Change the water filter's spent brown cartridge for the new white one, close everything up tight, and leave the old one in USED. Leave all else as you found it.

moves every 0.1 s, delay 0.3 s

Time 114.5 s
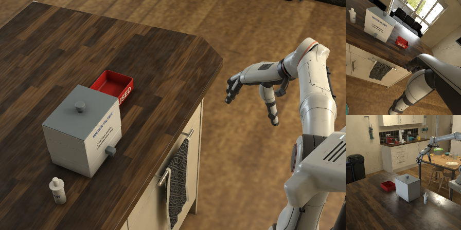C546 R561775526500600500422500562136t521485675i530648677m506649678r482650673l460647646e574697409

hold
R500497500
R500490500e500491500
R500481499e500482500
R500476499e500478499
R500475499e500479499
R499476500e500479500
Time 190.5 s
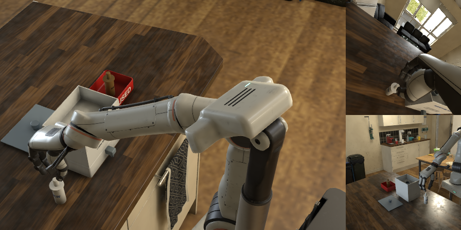C546 R416782470495600503419494558030t521541676i534592678m509592678r486557594l470555584e540681423

R501500502
hold
hold
R501499500
hold
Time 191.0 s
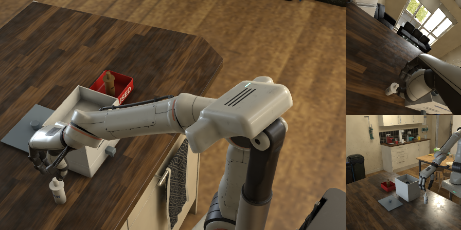C546 R416782471495600503419494558030t521541676i534592678m509592678r486557594l470555584e539681423

R501500500t501501501i500498500m500498500
R501506501t501501500m500499500
R501514501t501508499i499496499m500496499r499501497l501501498
R501519501t500502500i500499500m500499500r499500500l500501500
R501520500t500506499i500497499m500497499r500501497l500501498
R501517500t500500501i500498501m500498501r500500502l500500502
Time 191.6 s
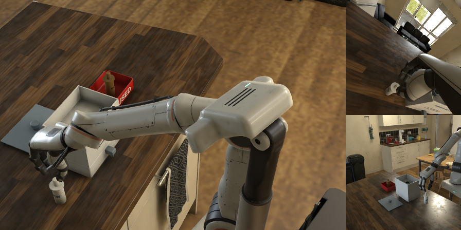C546 R416784471495600503419494558027t521542676i534590678m509591678r486557594l470555584e539681423

R501512500t500503500i500499500m500498500r500500501l501500501
R502506500t500498501m500500501
Rt500503499i500498499m500498499
Rt500499500i500499500m500499500
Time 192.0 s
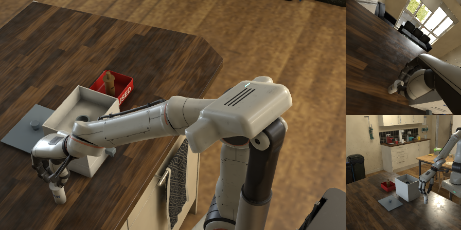C546 R416792471495600503419494558019t522547676i533588678m509588678r486557593l469556583e535681425

Rt500502500m500498500
Rt500502501i500497501m500496501
hold
Rt500504500i500495500m500495500
Rt499505500i500494500m500494500
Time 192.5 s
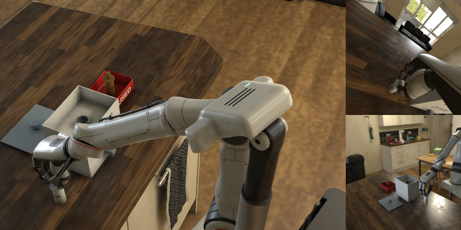C546 R416793471495600503419494558018t522548676i533587678m509586678r486557594l470556584e534681425

Rt499505500i500494500
Rt499500500i500494500m500500499
hold
Rt500509497i499496498m500494497r500500499
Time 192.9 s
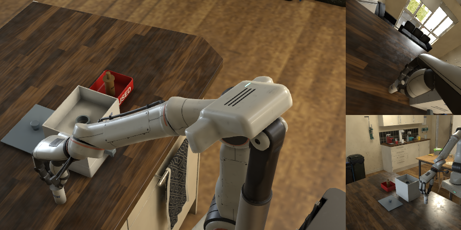C546 R416793471495600503419494558009t522551677i534582678m509581678r486557594l470556584e534681425

Rt501516495i499496497m500491497r500500496l500500496
Rt502517495i499496498l501500496
Ri499495498r500500496l501501496
Rr500500496l501501496
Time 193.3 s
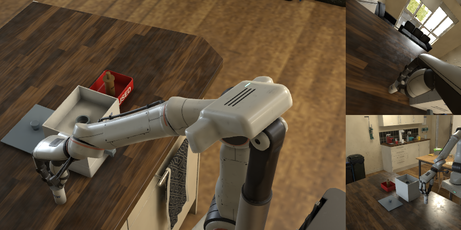C546 R416793471495600503419494558007t521551677i534577678m509581678r486557594l470556584e534681425

Rt501514496m499491497r500501496
Rr500501496l500501497
R501498500r500501496l500501497
R501490500
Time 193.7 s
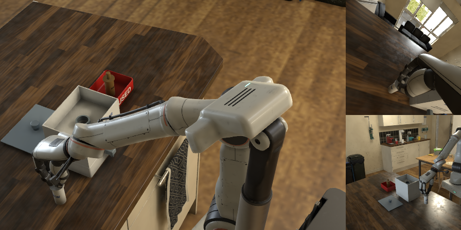C546 R416793471495600503419494558005t522553677i534577678m509580678r486557589l470556580e534681425

R500480501r500501496l500501497
R500468502t501515495l500501497
R502459503500498500500r499501497
R502452505500497500500t501517494i498493497m500490495r499502498l500501499
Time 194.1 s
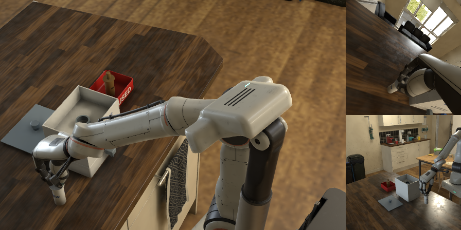C546 R416793471495600503419494558004t522553677i534577678m509580679r486558584l470558576e535681425

R503449509500497500500t501519493
R504449514500497500500t501520493i498492497m499489495r500502499
R506452518500497500500m499489495
R508456524500498499500
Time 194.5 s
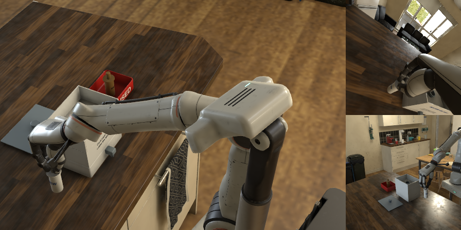C546 R416775472494600504417493556004t522553677i534577678m509580679r486559580l469559572e542681422

R510460530500498499500
R511468535500497500500
R512475540500497500500
R514483545500498500500
